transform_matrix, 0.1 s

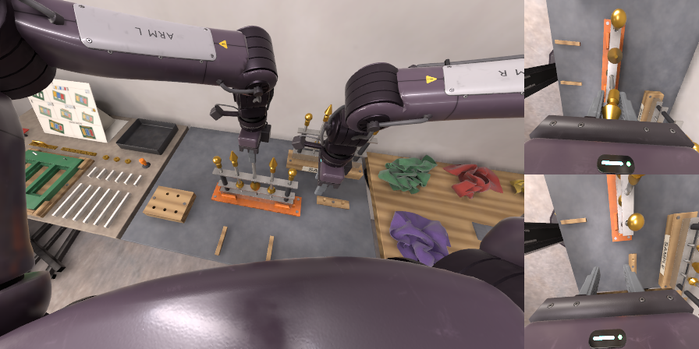R 363 -202 1143, 0 0 -100, 95 -31 0, 43. L 470 -22 1169, 2 1 -100, 95 -31 1, 26. Base. Camera 126 -9 1579, 55 -6 -83, -11 -99 0
right matrix: 0.309 0.951 -0.002 0.363 0.951 -0.309 0.000 -0.202 0.000 -0.002 -1.000 1.143; gripper: 0.043
left matrix: 0.308 0.951 0.016 0.470 0.951 -0.309 0.012 -0.022 0.016 0.012 -1.000 1.169; gripper: 0.026
base: 0.000 0.000 0.000

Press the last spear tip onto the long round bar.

right matrix: 0.309 0.951 -0.003 0.364 0.951 -0.309 0.000 -0.203 -0.001 -0.003 -1.000 1.142
left matrix: 0.308 0.951 0.014 0.472 0.951 -0.308 0.012 -0.023 0.016 0.010 -1.000 1.168; gripper: 0.000
